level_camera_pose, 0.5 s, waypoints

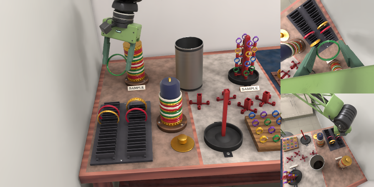R -122 470 852, -26 95 -18, -92 -18 34, 68. Base. Camera 1515, -6 57 82, 100 10 0
R469617463474595482408482534068 B500500500

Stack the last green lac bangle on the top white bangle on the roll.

R494613451445566449425486564065
